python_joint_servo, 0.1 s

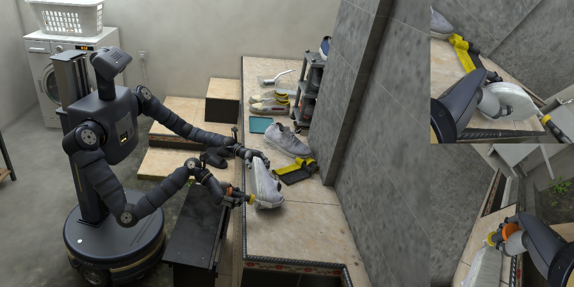R joints 40 14 -37 102 -21 -82 144, 690 -144 760, 92 32 -24, 26 -94 -24, 17, tips 16 31 124, 25 64 126, 6 63 125, -10 43 56, -22 42 51. L joints 38 28 -34 86 47 -17 81, 714 102 741, 40 -91 -8, -92 -40 -3, 53, tips 16 -11 124, 21 -78 125, 4 -81 125, -12 -78 122, -27 -77 109. Torso joints 400. Base. Camera 827 -1069 1564, -22 82 -53, 95 30 6
right.servo_j([0.692, 0.250, -0.643, 1.780, -0.373, -1.439, 2.515])
right.gripper.move(0.017)
right.move_thumb(0.016, 0.031, 0.124)
right.move_index(0.025, 0.064, 0.126)
right.move_middle(0.006, 0.063, 0.125)
right.move_ring(-0.010, 0.043, 0.056)
right.move_little(-0.022, 0.042, 0.051)
left.servo_j([0.665, 0.493, -0.597, 1.493, 0.819, -0.295, 1.420])
left.gripper.move(0.053)
left.move_thumb(0.016, -0.011, 0.124)
left.move_index(0.021, -0.078, 0.125)
left.move_middle(0.004, -0.081, 0.125)
left.move_ring(-0.012, -0.078, 0.122)
left.move_little(-0.027, -0.077, 0.109)
torso.move(0.400)
base.move(0.000, 0.000, 0.000)

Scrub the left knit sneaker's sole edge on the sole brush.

right.servo_j([0.668, 0.258, -0.615, 1.820, -0.342, -1.457, 2.515])
right.gripper.move(0.002)
right.move_thumb(0.017, 0.042, 0.121)
right.move_index(0.022, 0.053, 0.122)
right.move_middle(0.006, 0.055, 0.121)
right.move_ring(-0.010, 0.043, 0.055)
left.servo_j([0.665, 0.493, -0.600, 1.491, 0.823, -0.290, 1.418])
left.gripper.move(0.038)
left.move_thumb(0.015, -0.048, 0.116)
left.move_index(0.020, -0.057, 0.121)
left.move_middle(0.005, -0.071, 0.122)
left.move_ring(-0.011, -0.073, 0.122)
left.move_little(-0.027, -0.076, 0.109)
